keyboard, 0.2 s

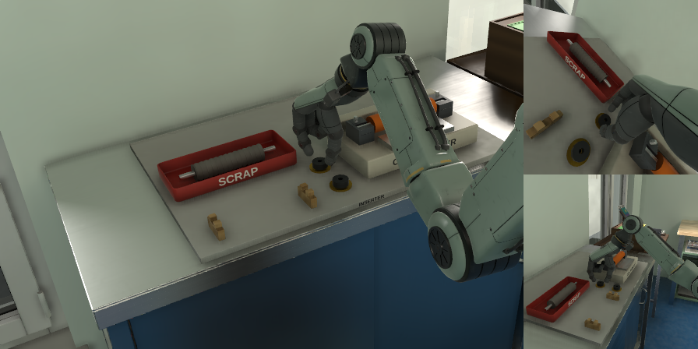R 53 598 1035, 0 100 0, -67 0 75, 19, tips 20 29 149, 20 83 150, 8 52 89, -13 48 80. Camera 644, -5 52 85, 100 9 0

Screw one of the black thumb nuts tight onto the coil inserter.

> d1 f9
